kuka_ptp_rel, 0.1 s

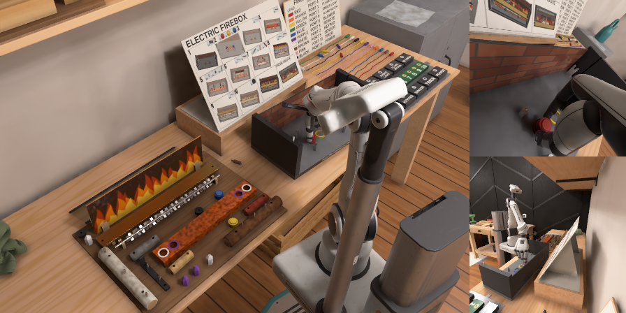R joints 25 4 124 -48 28 54, 533 -262 50, 0 1 -100, 62 -79 -1, 14, tips 22 41 177, 22 89 178, 10 64 89, -15 61 79, -31 59 72. Torso joints 410. Base. Camera -446 730 1199, 61 -40 -68, -54 -84 0

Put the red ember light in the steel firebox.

PTP_REL {A1 0.12, A2 0.05, A3 0.22, A4 -0.17, A5 -0.50, A6 0.47}
GRIP(0.0)
